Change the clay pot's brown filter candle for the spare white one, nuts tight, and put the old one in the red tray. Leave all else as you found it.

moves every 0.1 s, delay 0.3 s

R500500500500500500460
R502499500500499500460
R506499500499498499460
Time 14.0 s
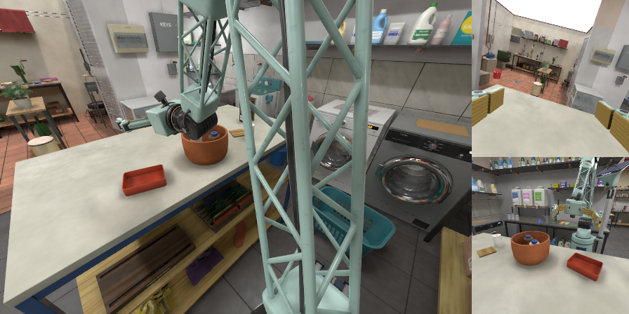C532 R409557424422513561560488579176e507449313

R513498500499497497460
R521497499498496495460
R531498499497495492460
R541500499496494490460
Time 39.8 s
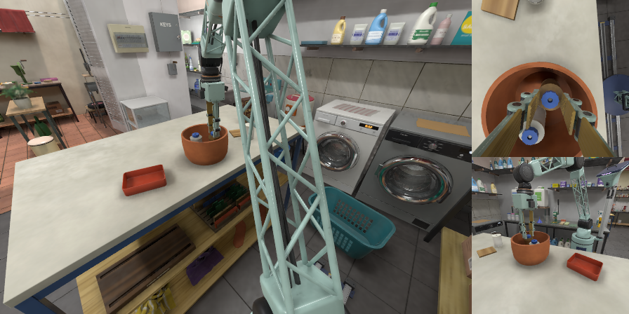C532 R473594464499600500542501409047e505468357

R500499500500541500500
R500500500499541500500
R500501500499541500500
R500500500500541500500
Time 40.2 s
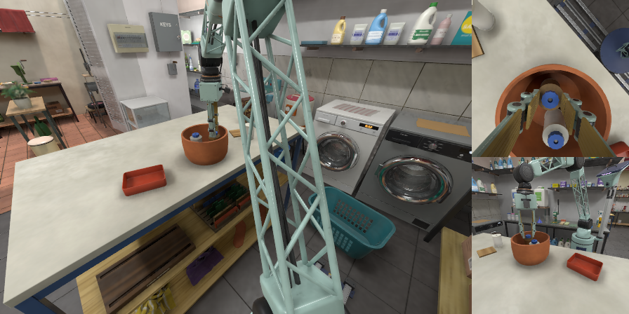C532 R473594464499600500482500402047e505468357

R500500500500541500500
R500500500499541500500
R500500500499541500500
R500500500500541500500
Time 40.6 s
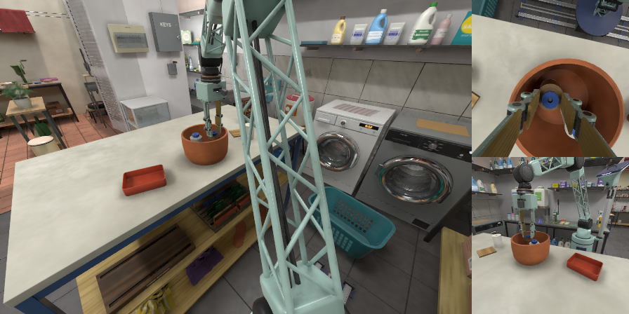C532 R473594464499600500429499430047e505468357

R500500500500541500500
R500500500500541500500
R500500500499541500500
R499500500499541500500
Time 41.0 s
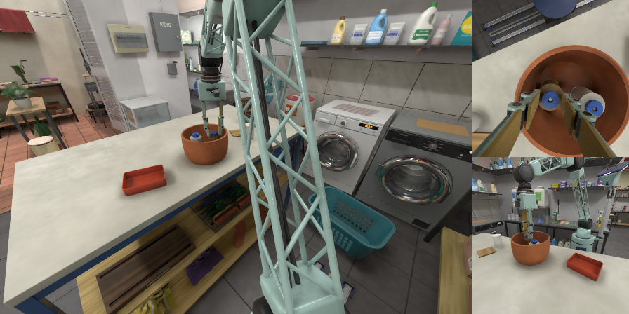C532 R473594464499600500401499483047e505468358

R500500501500541500500
R500500500500541500500
R500499499500541500500
R500501500499541500500
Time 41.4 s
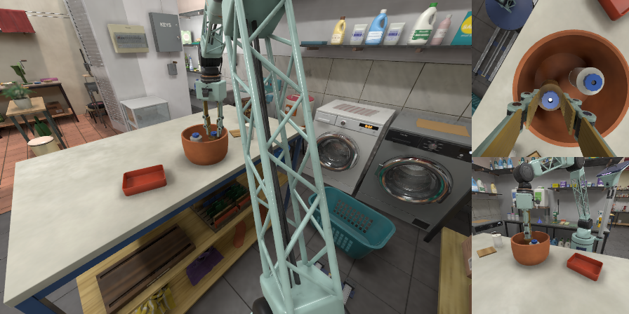C532 R472594464499600500410499543047e505468358

R500500500499541500500
R500500500500541500500
R500500500500540500500
R500500500500541500500
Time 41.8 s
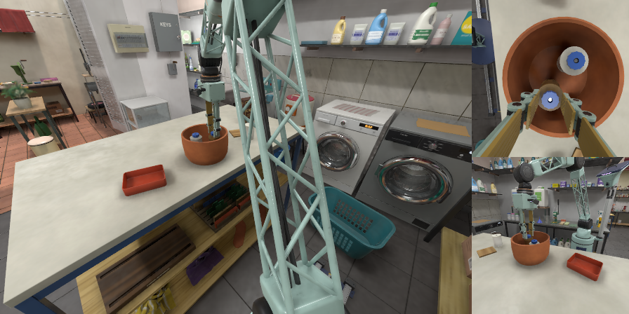C532 R472594464499600500450500587047e505468358

R500500500500541500500
R500500500500541500500
R500500500500541500500
R500500500499541500500
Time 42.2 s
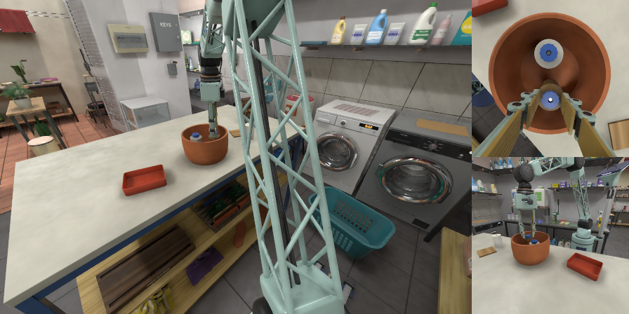C532 R473594464499600500509500600047e505468358

R500500500499541500500
R500500500500541500500
R500500500500529500500
R500500500500512500500
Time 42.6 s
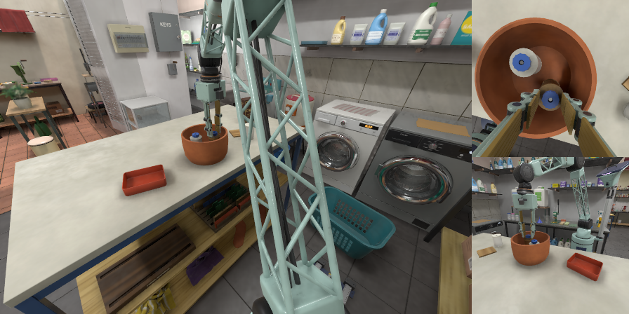C532 R472594464499600500564500577047e505468358

R500500500500502500500
R500500500500500500479
hold
hold
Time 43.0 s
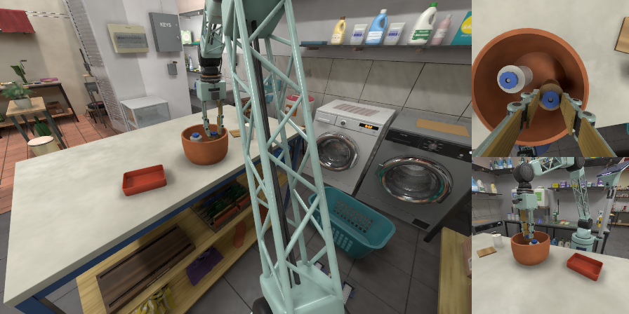C532 R472594464499600500590501544047e505468358

hold
hold
hold
R500500499500499500500
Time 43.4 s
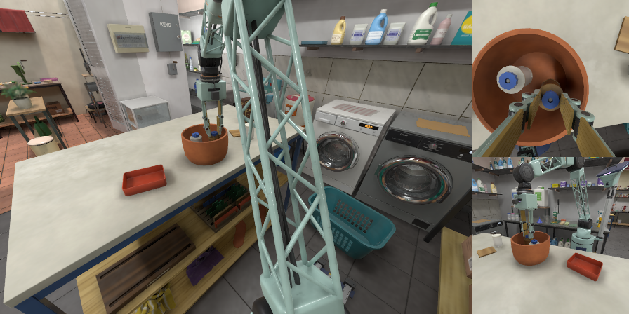C532 R472594464499600500590501544037e505468358

R500500499500488500500
R500500499500472500500
R500500499500461500500
R500500499500458500500
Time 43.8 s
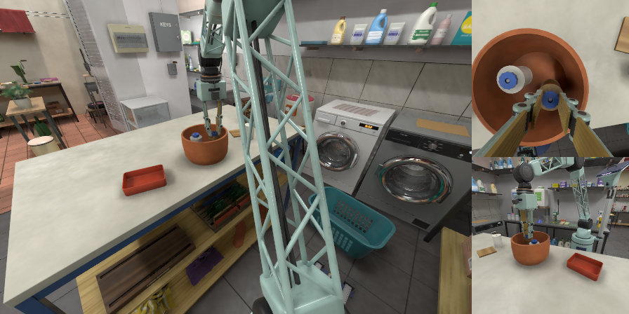C532 R473594464499600500590501544034e505468358

R500500499501458500500
R500500500501458500500
R500500500501458500500
R500500500501458500500
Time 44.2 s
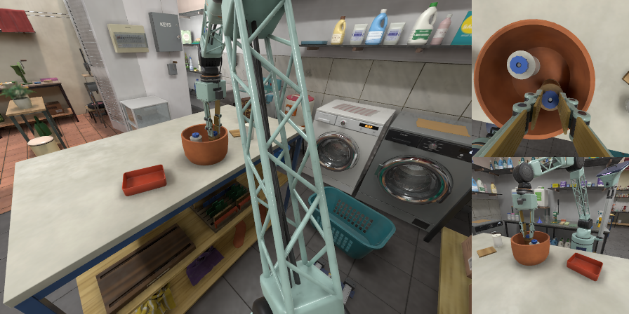C532 R472594464499600500558501581034e505468358

R500500500501459500500
R500500500501459500500
R500500500501459501500
R500500500501459501500
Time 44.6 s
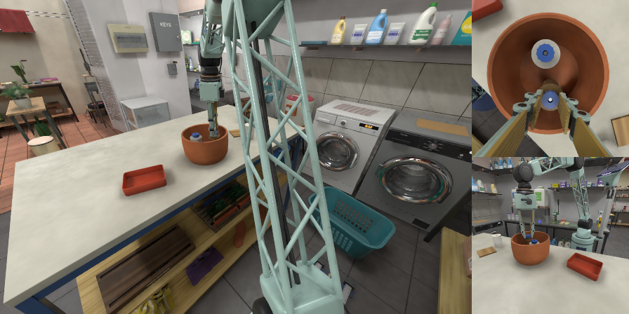C532 R472594464500600499500501600034e505469358

R500500500501459501500
R500500500501459501500
R500500500501459501500
R500500500501459501500
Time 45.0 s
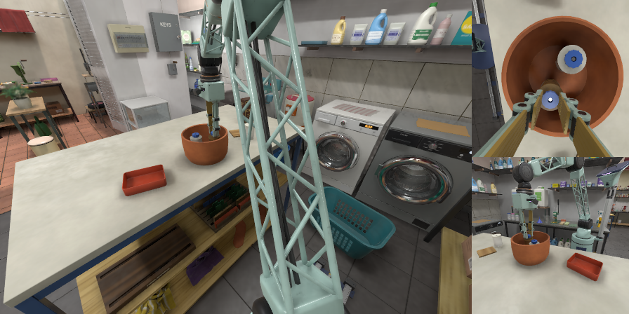C532 R472594464500600499443501582034e505469358

R500500500501459501500
R500500500501459502500
R500500500501459502500
R500500500501459502500
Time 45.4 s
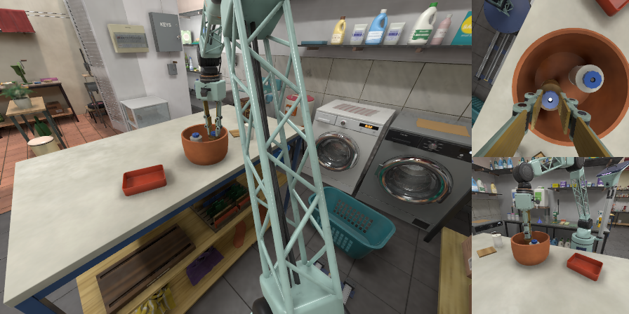C532 R472594464501600499406501534034e504469358

R500500500500459502500
R500500500500459502500
R500500500500459502500
R500500500500459502500
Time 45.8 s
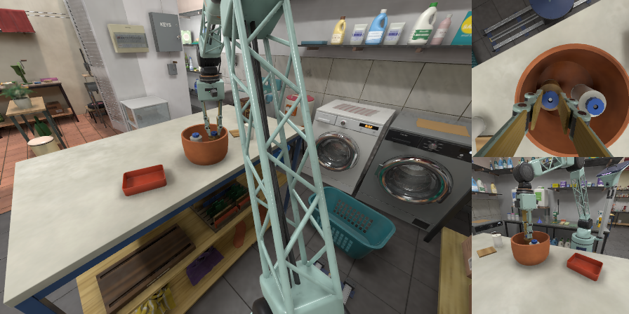C532 R473594464501600500403501475034e504469358

R500500500500459502500
R500500500499459502500
R500500500499459502500
R500500500499459502500
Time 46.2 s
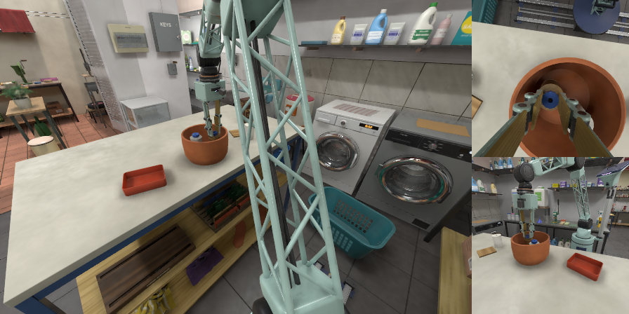C532 R473594464501600500435501424034e504468357

R500500500499459501500
R500500500499459501500
R499500500499459501500
R499500500499459500500
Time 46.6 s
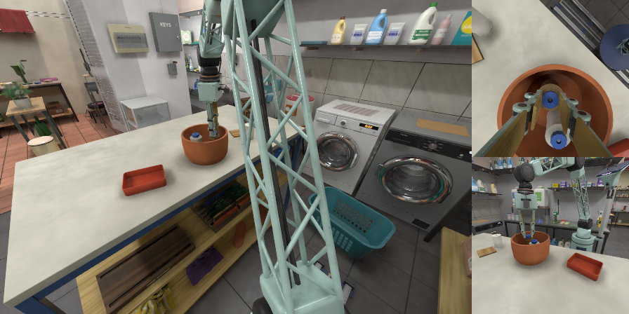C532 R473594464500600501491501400034e505468357

R499499500499458500490
R500499500499458500500
R500498500499459500500
R500498500499459500500
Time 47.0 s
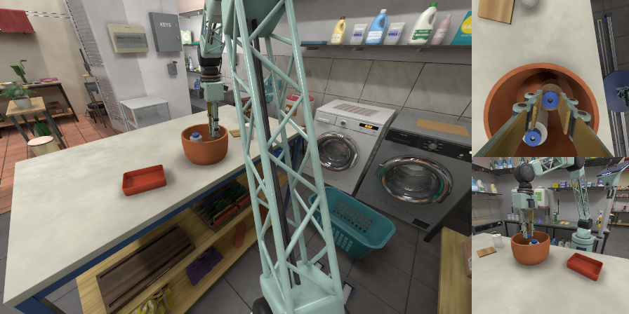C532 R473594464500600501549501413034e505468357

R499497500500459500500
R499497500500459499500
R500497499500459499500
R500497500500471499500
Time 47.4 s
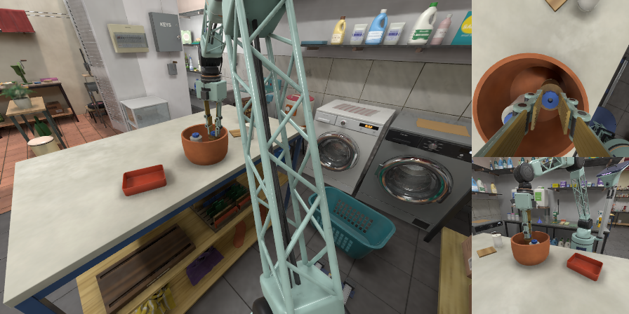C532 R473594464499600501590501457033e505468357

R500497499500488499500
hold
hold
R500498499
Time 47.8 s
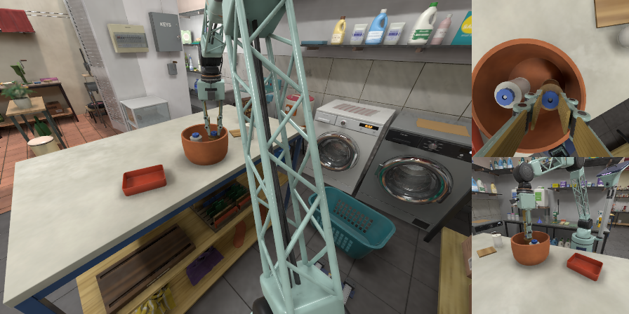C532 R473594464499600500599501510033e505468357

R500500499500500499513
hold
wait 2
R500501500500503500500
R500500500500517500500
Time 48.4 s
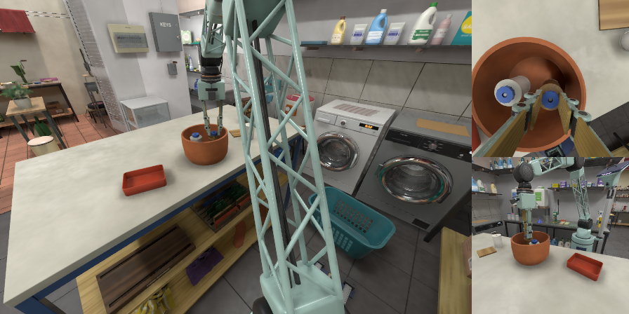C532 R473594464499600500599501512041e505468357

R500500500500532500500
R500500500500540500500
R500500500499541500500
R500500500499541500500
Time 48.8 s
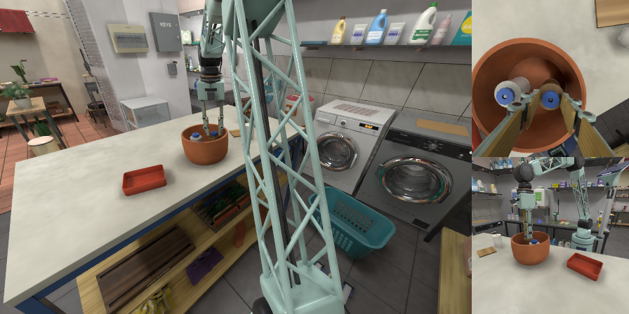C532 R473594464499600500600501503047e505468357

R500500500500541500500
R500500500500541500500
R500500500500541500500
R500501501499542500500
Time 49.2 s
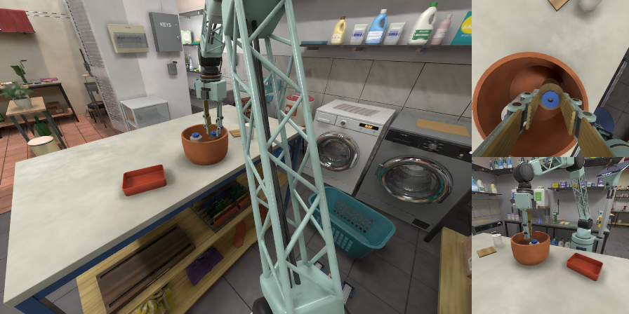C532 R472594464499600500584500446047e505468358

R500500500499541500500
R500500500500541500500
R500500500500541500500
R500500500500541500500
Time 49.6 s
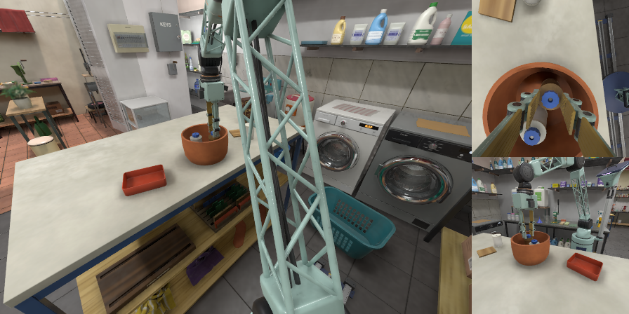C532 R472594464499600500538500407047e505468358

R500500500500541500500
R500500499499541500500
R500499500499541500500
R500500501500541500500
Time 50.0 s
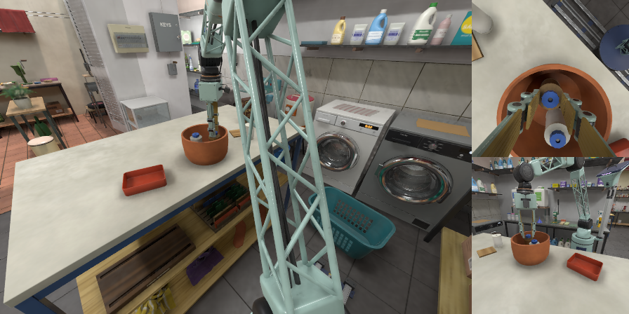C532 R472594464499600500478500402047e505468357

R500500500500541500500
R500500499500541500500
R500500500499541500500
R500500500499541500500
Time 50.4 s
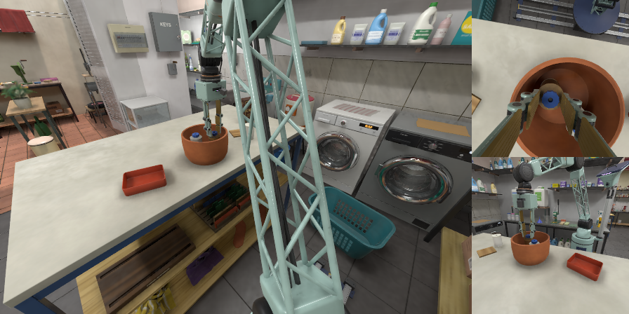C532 R472594464499600500426499433047e505468357

R500500501500541500500
R500500500500541500500
R500500499500541500500
R500500500499541500500
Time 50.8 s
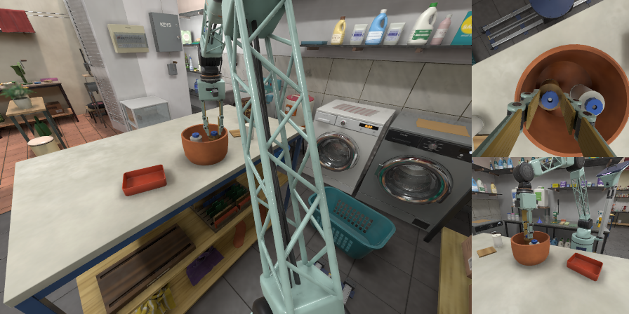C532 R472593464499600500401499487047e505468358

R500500500499541500500
R500500500500541500500
R500500500500541500500
R500500500500541500500
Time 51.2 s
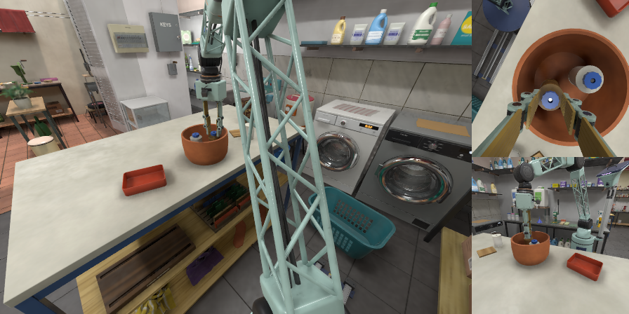C532 R472594464499600500412499547047e505468358

R500500500500541500500
R500500500500541500500
R500500500500541500500
R500500500499541500500
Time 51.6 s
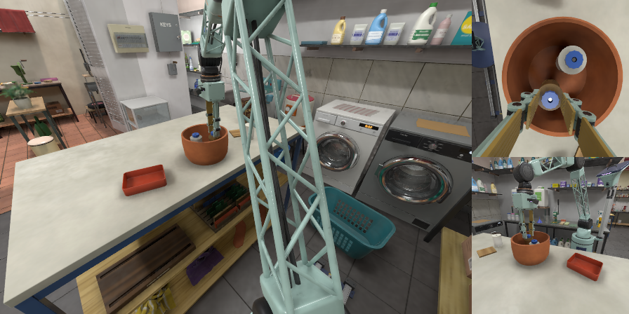C532 R472594464499600500454500589047e505468357

R500500500499541500500
R500500500500541500500
R500500500500541500500
R500500500500541500500
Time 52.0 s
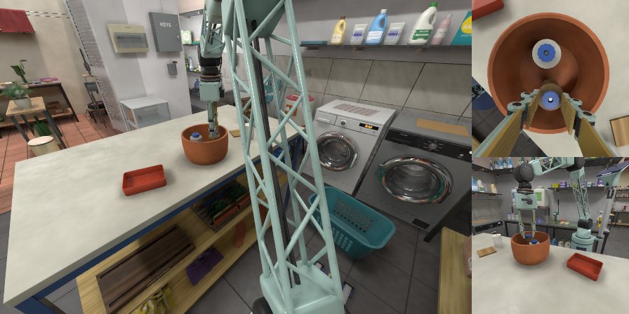C532 R472594464499600500514500599047e505468358

R500500501500541500500
R500500500500538500500
R500499499500524500500
hold
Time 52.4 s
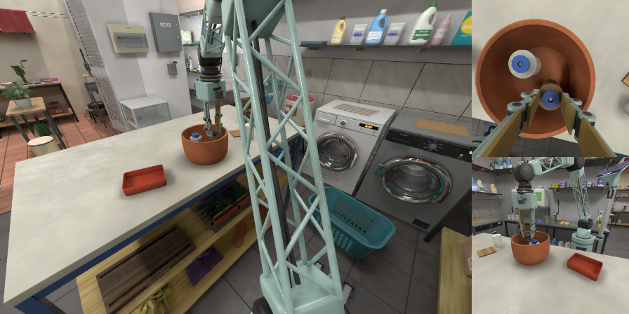C532 R472594464499600500568500574047e505468358

hold
R500500500500500500479
hold
hold
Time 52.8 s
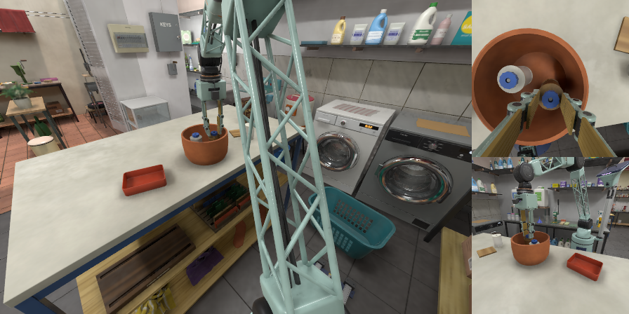C532 R472593464499600500590500544047e505468357

hold
hold
hold
R500500500500497500500
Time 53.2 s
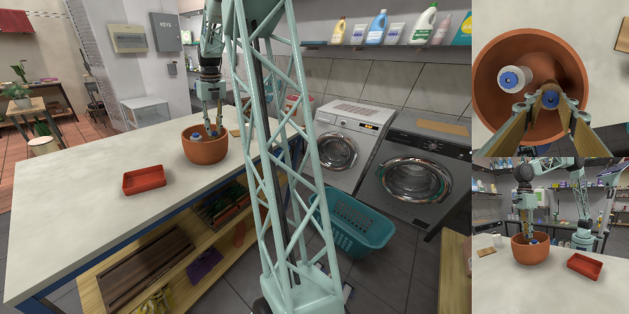C532 R473594464499600500590500544034e505468357

R500500500500483500492
R500500500500467500500
R500500500500460500500
R500500500500459500500
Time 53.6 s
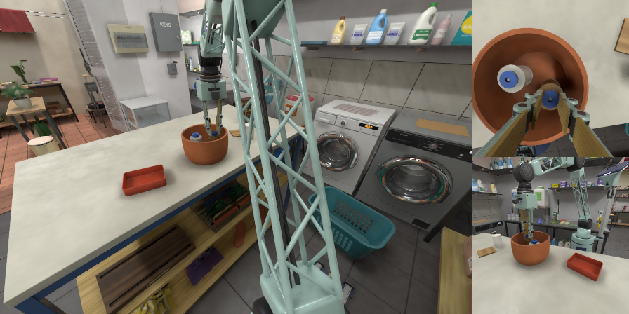C532 R473594464499600500588501548033e505468357

R500500500500459500500
R499500500500459500500
R499500500501459500500
R500500500501458501500
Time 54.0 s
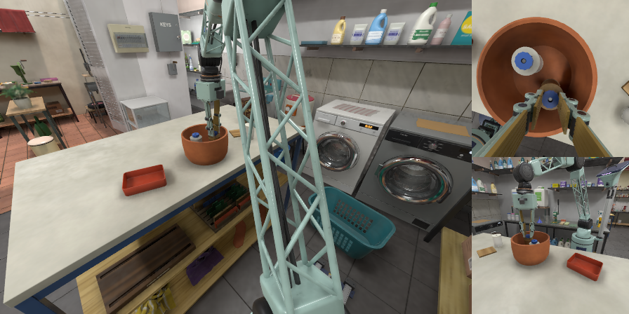C532 R473593464499600500547500588033e505468358

R500500500500459501500
R500500500501459500500
R499500500501459500500
R499500500501459501500
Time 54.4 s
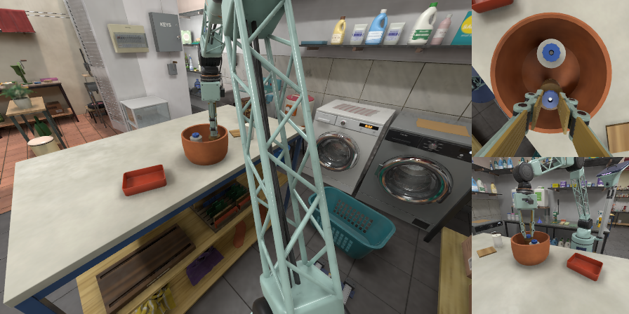C532 R473593464499600499488501599033e505468358

R500500500501459501500
R500500500501459501500
R500500500501458501500
R500500499501459501500
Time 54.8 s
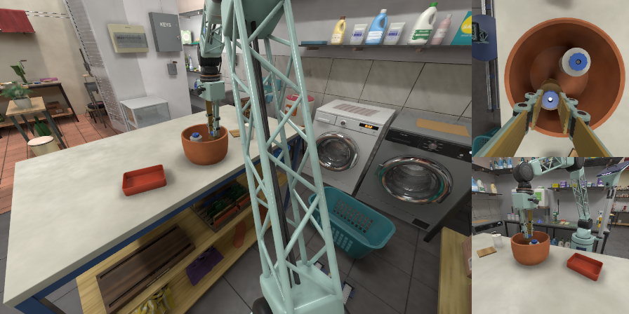C532 R473593464500600499433501575033e505469358

R500500499500459501500
R500500499500459501500
R500500499500459501500
R500500500500459501500
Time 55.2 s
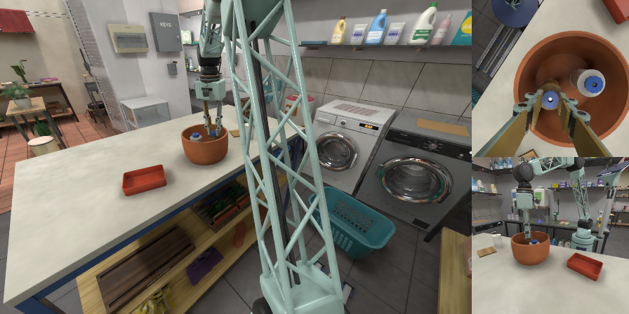C532 R473593464501600500403501523033e505468358

R500500500500459501500
R500500500500459501500
R500500500500459501500
R500500500500459501500
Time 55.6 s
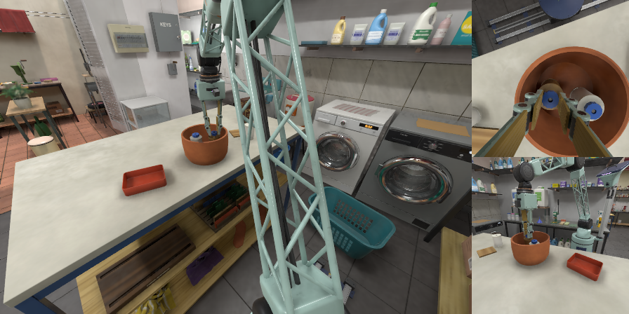C532 R472593464501600500407501463032e505468358

R500500500499459501500
R500500500499459501500
R500500500500459501500
R500500500499459501500
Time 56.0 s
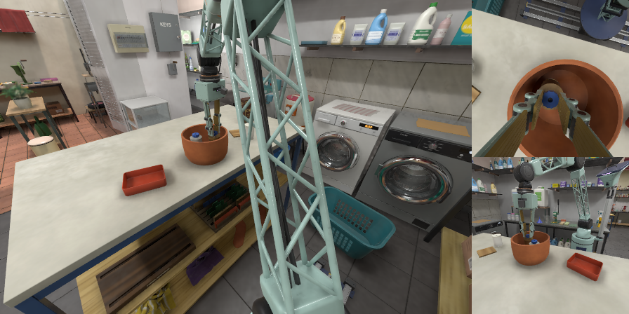C532 R472593464500600501445501416032e505468357

R500500500499459500500
R500500500500459500500
R500500500500459500500
R500500500500459500500
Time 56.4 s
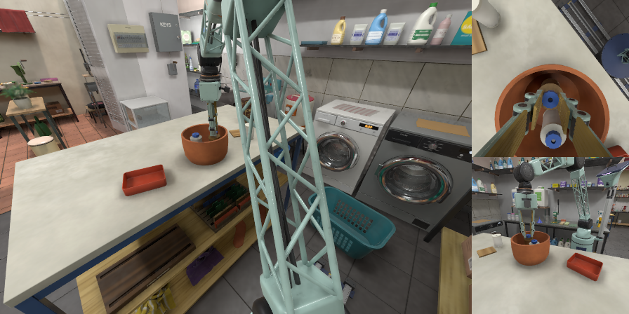C532 R472593464500600500503500400032e505468357

R500499500500459500500
R500499500500459500500
R500499500500459500500
R500498500500458500500
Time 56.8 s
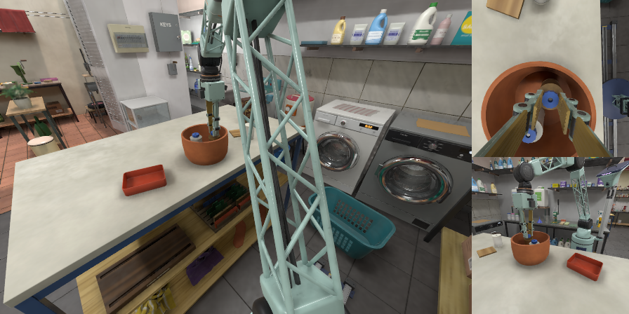C532 R472593464499600500560501420032e505468357

R500498500500458500500
R500497500501459500500
R500497500501462500500
R500497500500476500500
